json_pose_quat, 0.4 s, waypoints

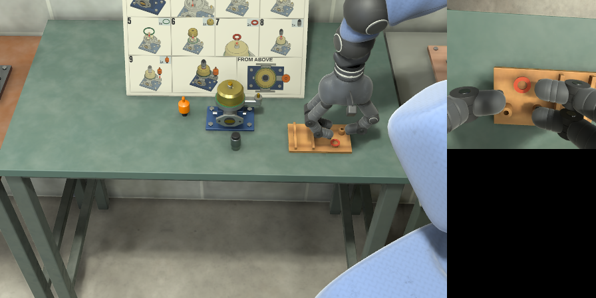R 609 -124 54, 1 0 -100, 32 95 0, 26, tips 0 -27 159, 15 22 160, -15 22 160. Base. Camera -232 378 1070, 64 -18 -75, -28 -96 -1
{"arm": {"position": [0.609, -0.124, 0.054], "rotation": [0.003, 0.164, 0.986, -0.001], "gripper": 0.026, "thumb": [0.000, -0.027, 0.159], "index": [0.015, 0.022, 0.160], "middle": [-0.015, 0.022, 0.160]}, "base": [0.000, 0.000, 0.000]}

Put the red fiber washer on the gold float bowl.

{"arm": {"position": [0.608, -0.125, 0.038], "rotation": [0.004, 0.162, 0.987, -0.003], "gripper": 0.021, "thumb": [0.000, -0.023, 0.157], "index": [0.015, 0.019, 0.159], "middle": [-0.015, 0.019, 0.159]}}
